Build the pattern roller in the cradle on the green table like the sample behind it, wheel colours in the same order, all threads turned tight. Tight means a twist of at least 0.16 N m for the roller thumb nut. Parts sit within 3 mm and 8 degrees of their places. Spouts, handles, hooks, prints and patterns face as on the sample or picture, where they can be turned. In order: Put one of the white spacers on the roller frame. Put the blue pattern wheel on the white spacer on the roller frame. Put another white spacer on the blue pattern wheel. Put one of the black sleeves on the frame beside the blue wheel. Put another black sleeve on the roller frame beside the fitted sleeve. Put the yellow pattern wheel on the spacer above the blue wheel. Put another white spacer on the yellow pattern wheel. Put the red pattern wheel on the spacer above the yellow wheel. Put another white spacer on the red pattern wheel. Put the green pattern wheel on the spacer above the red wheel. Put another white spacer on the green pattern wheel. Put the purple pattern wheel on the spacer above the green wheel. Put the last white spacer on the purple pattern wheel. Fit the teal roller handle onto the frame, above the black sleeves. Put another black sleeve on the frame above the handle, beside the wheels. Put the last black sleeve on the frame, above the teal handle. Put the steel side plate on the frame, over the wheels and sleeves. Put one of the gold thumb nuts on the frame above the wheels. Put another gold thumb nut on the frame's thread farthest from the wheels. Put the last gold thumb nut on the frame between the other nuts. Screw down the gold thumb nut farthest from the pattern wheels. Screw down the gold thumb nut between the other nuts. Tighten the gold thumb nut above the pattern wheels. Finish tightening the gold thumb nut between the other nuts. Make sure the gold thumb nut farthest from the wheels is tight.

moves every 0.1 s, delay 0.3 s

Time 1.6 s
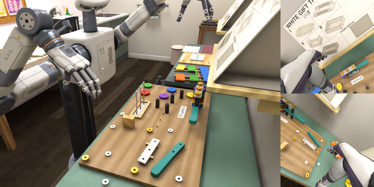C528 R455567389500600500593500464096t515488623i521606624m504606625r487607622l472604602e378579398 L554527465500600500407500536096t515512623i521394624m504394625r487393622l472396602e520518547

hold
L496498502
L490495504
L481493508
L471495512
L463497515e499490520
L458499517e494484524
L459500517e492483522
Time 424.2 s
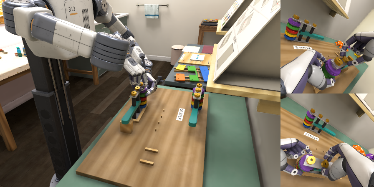C528 R497599460500600500583500444025t515527624i523567625m506568625r490540566l479539559e479537391 L502613473446534423418500558031t516485624i515422626m506455563r490457556l478458551e476569593

R500500500501488500500 Lt500478496i502520497
Lt500476495i502521496
R501500500500500500500 Li502522496
hold
Rt500505500i500496500m500495500
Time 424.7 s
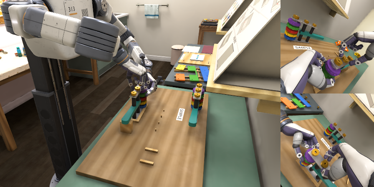C528 R497599460500600500600500501029t515525624i523569625m506569625r490540566l478539560e473527379 L502613473446534423418500558031t515484624i515422626m506455563r490457556l478458551e476569593

Li502521496
Rm500495500
Rt500499500i500496500m500495500
Ri500496500m500495500 Lt500478496
Rm500495500
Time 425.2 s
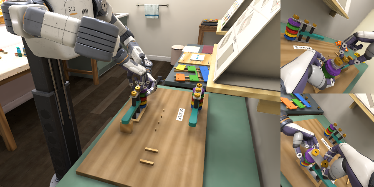C528 R497599460500600500600500501023t515527624i523566625m506565625r490540566l478539560e473527379 L502613473446534423418500558031t515484624i515422626m506455563r490457556l478458551e476569593

Rm500499499
Rt501514497i499495499m500494497r500500499l500500499
Rt502524493i498490497m499489495r500500497l501500497
Rt503528490i498488495m499487494
R500500500500509500500i498488495r500500497
R500500500500527500500t504527490i498486495m499485494r500500497l501500498e511517520
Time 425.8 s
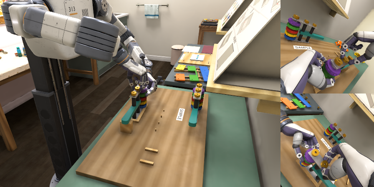C528 R497599460500600500600500501017t515528624i523562625m507560625r490541566l478539559e473527379 L502613473446534423418500558031t515484624i516422626m506455563r490457556l478458551e476569593

R500500500500541500500t504529489i498485495m499484493l500500498 Lt500478496i502520496
R500500500500546500500t507532487i498483494m499482491r500500497l500500498e515527536
R499500499499536500500t511536484i497483493m500480489r500500497l500500498
R500500499499519500500t514535484i496483493l500501498 Lt500476495i501521496
R500500499t517534484i495483492r500501497l500501498 Li501522496
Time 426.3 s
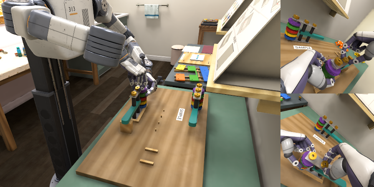C528 R497599460500600501595500470015t510530624i523560625m505560626r490540561l479539556e477533385 L502613473446534423418500558031t515484624i516422626m506455563r490457556l478458551e476569593

Ri496482492l500501498
hold
Rt523533484m505484491l500501499 Lt500477495i502521496
Ri495487495r499501499
Rt520530485i494485494m504490494 Lt500479496i502520496
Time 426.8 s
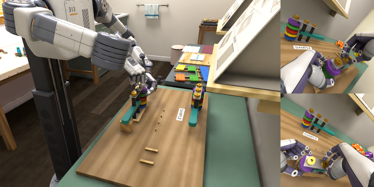C528 R497599460500600500581500441009t505534622i525559625m500556624r490541557l479541552e479539393 L502613473446534423418500558031t515484624i516422626m506455563r490457556l478458551e476569593

Rt518528486i493481493m503497499
Ri493478491m503499500 Lt500477495i502524495
Ri493475491m501500501 Lt500475494i502527494
Rt513527486i493474490m501502501 Lt500474494
hold
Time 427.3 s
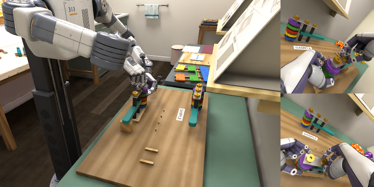C528 R496599459500600500581500442007t515536622i528567626m505550621r490542556l478541551e479538393 L502613473446534423418500558031t516483624i516421626m506455563r490457556l478458551e476569593

hold
Rt517526486
Lt500476495i503526495
Rt515526486
Rt509525487
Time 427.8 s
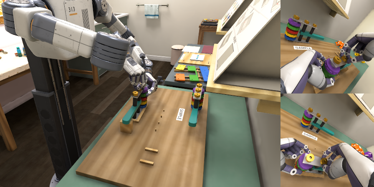C528 R496599459500600500581500441007t516537622i530566626m506550621r490542556l478541551e479538393 L502613473446534423418500558030t516483624i515421625m506455563r490457556l478458551e477569593

Lt500477495i502525495
Rt513485499i497508499m501510502
Rt511478500i497508499m501508500
Rt505473505i497508499m502508500
Rt496480503i496507499m502509501
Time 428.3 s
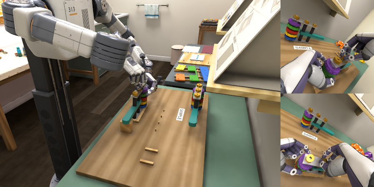C528 R496599459500600500581500441000t536548616i529564626m505548619r490542556l478541551e479538393 L502613473446534423418500558030t516483624i516421626m506455563r490457556l478458551e477569593

Rt490496502i495501500m503511503
Rt491503502i495499501m502514507
Ri497496500m501514506 Lt500476494i502527494
Rt498505500i498495500m499515506 Lt499474494i502530493
Ri498492500m498515506 Lt500473493i503532492
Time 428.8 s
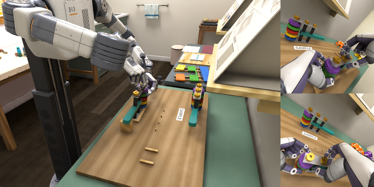C528 R496599459500600500581500441032t535519622i523575625m507556618r490542556l478541551e479539393 L503613473446534423418500558030t516482624i516420626m506455563r490457556l478458551e477569593

Ri498490500m498515506
Ri499489499m500515505 Li503530493
Rt499497501i501500500m500506501 Lt500473494i502526494
Rt498496502i501506500m500500499 Lt500476495i501524495
Rt483500502i504501500m501494499r500498510l501498508 Lt500478496i501521496
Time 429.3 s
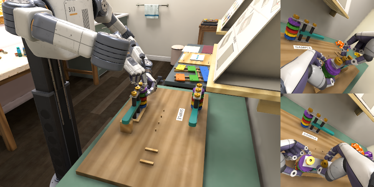C528 R497599460500600500581500441029t532525622i520567625m505572625r490542556l478541551e479539393 L502613473446534423418500558030t516483624i517421626m506455563r490457556l478458551e476569593

Ri503500500 Lt500480496i501520496
Ri502500500m501496500 Lt500481497i501519497
Rt496503500i500499500m501499500 Li501518497
Rt500509498i500496499m500497499r500501498l500500499 Lt500478496i501521496
Rt500502500i500499500m500499500r500501500l500499500 Lt500476495i501522496
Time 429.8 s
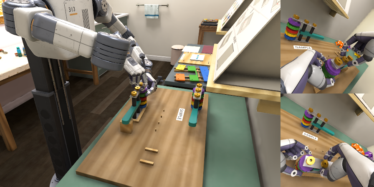C528 R497599460500600500581500441031t519524624i523568625m506571625r490540564l479539557e479539393 L502613473446534423418500558031t515484624i516421625m506455563r490457556l478458551e476569593

Rt500498500i501502500l500500501
Rt500495501r500500501l500500501
Rt500497501
Ri500501500
hold
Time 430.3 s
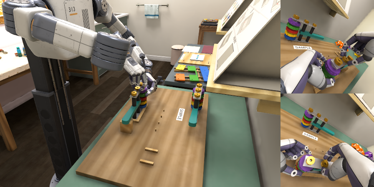C528 R497599460500600500581500441026t515527624i524567625m506569625r490541566l479539560e479539393 L502613473446534423418500558031t515484624i516422625m506455563r490457556l478458551e476569593

hold
hold
hold
hold
Lt501477495i502521496
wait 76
Lt502477495
hold
hold
hold
R500490499t500498500i500502500m500502500e503487500
R500481499500499500500e505475499
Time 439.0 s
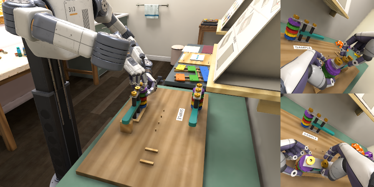C528 R497599460500600500581500441029t515524625i524569625m506569625r490541566l478539560e479539393 L502613473446534423418500558031t516484624i516421626m506455563r490457556l478458551e476569593

R500475498500496500500e503472495
R499478496500493500500e499477490
R498486493500491500500
R498495492500489500500
R498502492500488500500
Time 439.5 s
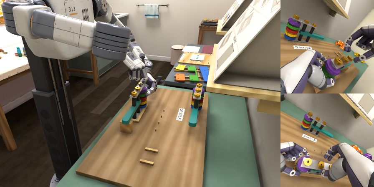C528 R497592459500600500583500444033t515523625i524571625m506571625r490541566l478539560e480531392 L502613473446534423418500558031t516484624i516421626m506455563r490457556l478458551e476569593

R498505492500487500500
R498506491500487500500
R498507491500487500500
R498507491500487500500
R497507492500487500500e486502480
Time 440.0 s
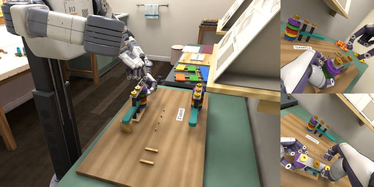C528 R495590455500600500592500462033t515523625i524571625m506571625r490541566l478539560e477526384 L502613473446534423418500558031t516484624i516421626m506455563r490457556l478458551e476569593

R497506492500488500500
R497507492500488500500
R498507492500488500500
R499508492500488500500
R499510493501490500500
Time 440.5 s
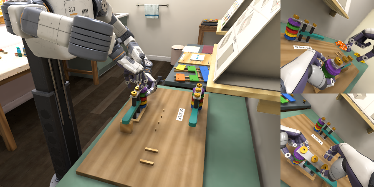C528 R494594451500600500599500483033t515523625i524571625m506571625r490541566l478539560e471526375 L502613473446534423418500558031t516484624i516421626m506455563r490457556l478458551e476569593

R499512495501493500500
R499509498500496501500
hold
R500501500500500500500
hold
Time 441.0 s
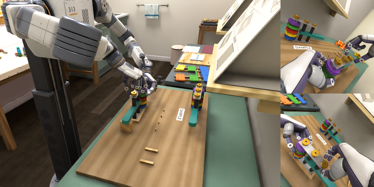C528 R493599448500600500600500500033t515523625i524571625m506571625r490541566l478539560e464526368 L502613473446534423418500558031t516484624i516421626m506455563r490457556l478458551e476569593

hold
hold
Rt500506500i500495500m500496500
hold
Rt500506500i500495500m500496500
Rt500505500i500495500m500496500
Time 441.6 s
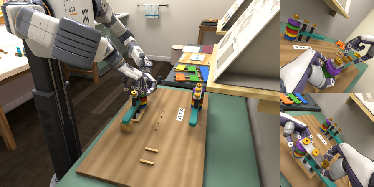C528 R493599448500600500600500501033t515523625i524571625m506571625r490541566l478539560e464526367 L502613473446534423418500558031t516484624i516421626m506455563r490457556l478458551e476569593

Rt500500499i500495500m500496500
Ri500495500m500496500 Lt501476495i501523495
Ri499500500m500496500
Rm500496500
Rt500500501i500501500m500495500 Lt501477495i502522496
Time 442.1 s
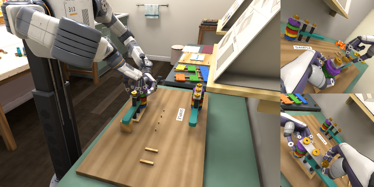C528 R493599448500600500600500501021t515528625i524564625m506565625r490541566l478539560e464526367 L502613473446534423418500558031t516484624i516421626m506455563r490457556l478458551e476569593

Rt501507499i500495499m500498499
Rt502517495i499490497m500494496r500500497l501500497 Lt500478496i502520497
Rt502520494i499490497m500493496
R500500500500510500500t502521493i498489497m499491496r500500497 Li501520496
R501500500500527500500t502522493i498488496m499490496r500500497l501501497e517514520 Li501521496
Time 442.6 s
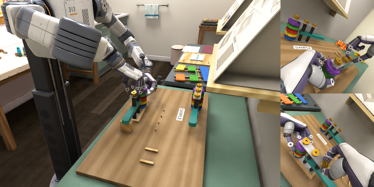C528 R493599448500600500600500501020t515527625i524563625m506561626r490541566l478539560e464526367 L502613473446534423419500558031t516484624i516422625m506455563r490457556l478458551e476569593

R501500500500540500500t503523493i498487496m499488496
R500500500500545500500t505524492m500487495r500500497e522527534
R499500499499536500500t507528490i497488496m499485493r500501497l500500498e518517529 Lt500479496i502519497
R500500499499519500500t510530488i496487495m499483492l500500498
Rt512531487i496486494m499482491r500501497l500500498
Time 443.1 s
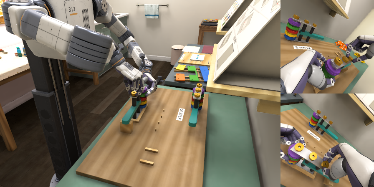C528 R493599448500600501595500470016t512529624i524559625m506562625r490540561l479540555e469532374 L502613473446534423418500558031t516484624i515422625m506455563r490457556l478458551e476569593

Rt514530487l500501498
Rt515530487r500501498 Lt500478496i501521496
Rt519530487 Lt500477495
Ri498492497
Rt518530487
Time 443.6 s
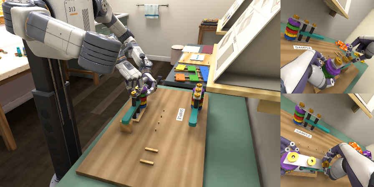C528 R493599448501600500581499441013t508531623i524558625m507562625r490541557l479541552e474536382 L502613473446534423418500558031t516484624i516421626m506455563r490457556l478458551e476569593

R500500498i497491497m499484493
Ri496489496
Rt512529487m498485493 Lt500479496i502520496
Rt511529487i497489496
hold
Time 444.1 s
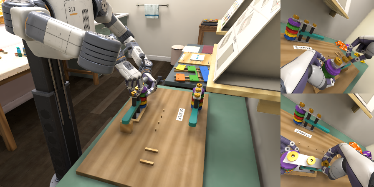C528 R493599448501600500581500441015t516531624i526560625m507562626r490542557l478541551e473536381 L502613473446534423418500558031t516484624i515421625m506455563r490457556l478458551e476569593

hold
Lt499478496i502522496
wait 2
Rt507515495i498494498m500492497
Rt500499500i500499500m500499500
Rt500498500i500502500m500502500
